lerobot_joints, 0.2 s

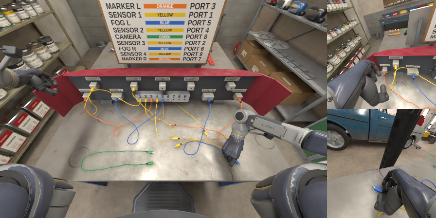R joints 68 78 -122 84 -75 92 66, 260 -365 807, -26 -27 -93, -73 69 0, 14, tips 17 26 106, 17 68 107, 6 43 74, -10 40 66, -22 39 59. L joints 84 73 -53 97 -109 85 -142, 473 446 1104, 19 -32 -93, -87 -50 0, 15, tips 18 -26 106, 17 -69 107, 6 -44 74, -10 -41 66, -22 -40 59. Torso joints 581. Base. Head 0 52. Camera 107 0 1435, 61 0 -79, 0 -100 0
{"right_j1.pos": 68.3, "right_j2.pos": 78.4, "right_j3.pos": -121.9, "right_j4.pos": 84.1, "right_j5.pos": -74.8, "right_j6.pos": 92.5, "right_j7.pos": 65.6, "right_grip.pos": 15, "right_thumb_x.pos": 17.2, "right_thumb_y.pos": 26.0, "right_thumb_z.pos": 106.1, "right_index_x.pos": 17.5, "right_index_y.pos": 67.7, "right_index_z.pos": 107.4, "right_middle_x.pos": 5.7, "right_middle_y.pos": 43.1, "right_middle_z.pos": 74.3, "right_ring_x.pos": -9.6, "right_ring_y.pos": 40.4, "right_ring_z.pos": 65.9, "right_little_x.pos": -21.7, "right_little_y.pos": 39.2, "right_little_z.pos": 59.3, "left_j1.pos": 84.3, "left_j2.pos": 73.3, "left_j3.pos": -52.8, "left_j4.pos": 96.9, "left_j5.pos": -109.2, "left_j6.pos": 85.3, "left_j7.pos": -142.0, "left_grip.pos": 16, "left_thumb_x.pos": 17.6, "left_thumb_y.pos": -25.8, "left_thumb_z.pos": 106.0, "left_index_x.pos": 17.3, "left_index_y.pos": -68.6, "left_index_z.pos": 107.5, "left_middle_x.pos": 6.3, "left_middle_y.pos": -43.5, "left_middle_z.pos": 74.3, "left_ring_x.pos": -9.9, "left_ring_y.pos": -40.6, "left_ring_z.pos": 66.1, "left_little_x.pos": -21.6, "left_little_y.pos": -39.5, "left_little_z.pos": 59.3, "t1.pos": 580.9, "forward.pos": 0.0, "left.pos": 0.0, "turn_left.pos": 0.0, "pan.pos": -0.1, "tilt.pos": 52.0}

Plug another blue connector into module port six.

{"right_j1.pos": 68.1, "right_j2.pos": 77.2, "right_j3.pos": -122.9, "right_j4.pos": 82.7, "right_j5.pos": -75.8, "right_j6.pos": 91.4, "right_j7.pos": 64.8, "right_grip.pos": 16, "right_thumb_x.pos": 16.6, "right_thumb_y.pos": 25.4, "right_thumb_z.pos": 105.8, "right_index_x.pos": 17.4, "right_index_y.pos": 68.2, "right_index_z.pos": 107.4, "right_middle_x.pos": 5.7, "right_middle_y.pos": 43.2, "right_middle_z.pos": 74.5, "right_ring_x.pos": -9.6, "right_ring_y.pos": 40.4, "right_ring_z.pos": 66.1, "right_little_x.pos": -21.5, "right_little_y.pos": 39.3, "right_little_z.pos": 58.9, "left_j1.pos": 84.3, "left_j2.pos": 73.3, "left_j3.pos": -52.8, "left_j4.pos": 96.9, "left_j5.pos": -109.2, "left_j6.pos": 85.3, "left_j7.pos": -142.0, "left_grip.pos": 16, "left_thumb_x.pos": 17.6, "left_thumb_y.pos": -25.8, "left_thumb_z.pos": 106.0, "left_index_x.pos": 17.2, "left_index_y.pos": -69.3, "left_index_z.pos": 107.6, "left_middle_x.pos": 6.3, "left_middle_y.pos": -43.5, "left_middle_z.pos": 74.4, "left_ring_x.pos": -10.0, "left_ring_y.pos": -40.7, "left_ring_z.pos": 65.5, "left_little_x.pos": -21.2, "left_little_y.pos": -39.6, "left_little_z.pos": 59.1, "t1.pos": 580.9, "forward.pos": 0.0, "left.pos": 0.0, "turn_left.pos": 0.0, "pan.pos": -0.3, "tilt.pos": 52.0}
